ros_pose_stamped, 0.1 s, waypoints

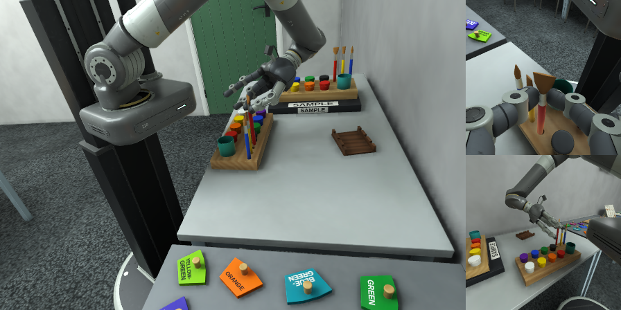R 293 254 179, -22 -86 -47, -97 25 -1, 6, tips 0 -16 175, 30 94 176, 0 13 178, -30 95 177. Base. Camera 827 -374 530, -61 59 -53, 75 65 -14
pose: {position: {x: 0.2932, y: 0.2538, z: 0.1791}, orientation: {x: 0.523, y: -0.679, z: 0.317, w: 0.407}}
gripper: {position: 0.0059}
thumb: {thumb_x: 0.0000, thumb_y: -0.0164, thumb_z: 0.1754}
index: {index_x: 0.0303, index_y: 0.0944, index_z: 0.1762}
middle: {middle_x: 0.0000, middle_y: 0.0128, middle_z: 0.1775}
ring: {ring_x: -0.0303, ring_y: 0.0946, ring_z: 0.1766}
base: {forward: 0.0000, left: 0.0000, turn_left: 0.000}

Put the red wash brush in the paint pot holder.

pose: {position: {x: 0.2912, y: 0.2513, z: 0.1777}, orientation: {x: 0.522, y: -0.675, z: 0.320, w: 0.411}}
gripper: {position: 0.0000}
thumb: {thumb_x: 0.0000, thumb_y: -0.0097, thumb_z: 0.1731}
index: {index_x: 0.0303, index_y: 0.0945, index_z: 0.1761}
middle: {middle_x: 0.0000, middle_y: 0.0029, middle_z: 0.1730}
ring: {ring_x: -0.0303, ring_y: 0.0942, ring_z: 0.1768}
base: {forward: 0.0005, left: 0.0000, turn_left: 0.000}
